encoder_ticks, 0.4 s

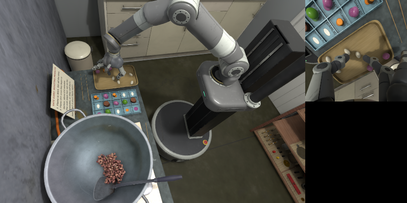R joints 7 51 -15 92 12 45 -21, 633 -176 67, 4 4 -100, 89 -46 1, 39, tips 0 -32 176, 30 124 157, 0 30 178, -30 125 157. Torso joints 776. Base. Camera 615 505 950, -21 -47 -86, -98 11 18
2131,2630,1873,3098,2190,2562,1814,39,0,-32,176,30,124,157,0,30,178,-30,125,157,776,0,0,2048

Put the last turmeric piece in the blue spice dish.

2174,2730,1855,2889,2107,2692,1759,38,0,-32,176,30,125,157,0,29,178,-30,125,157,776,0,0,2048
